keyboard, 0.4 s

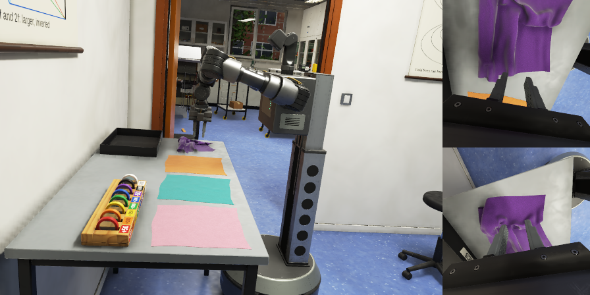R -86 380 1876, -1 100 -3, 100 1 4, 34. L -79 379 1725, -2 100 2, 100 1 5, 34. Base. Camera 464, 2 25 97, 100 -9 0

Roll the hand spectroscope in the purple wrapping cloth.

R> d53 f5 w12 i1 L> d52 f6 s3 k1
